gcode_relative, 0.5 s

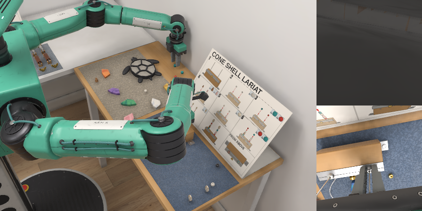R 589 -212 62, 0 -1 -100, 11 -99 1, 11. L 790 216 29, 1 0 -100, 10 -99 0, 32. Base. Camera 147 -953 1025, 31 65 -70, 91 -42 1

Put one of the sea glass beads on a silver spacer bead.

T1 G91 G1 X0.0 Y0.0 Z0.0 A0.0 B0.0 C0.0 S0.4
T2 G91 G1 X-1.1 Y0.2 Z-10.9
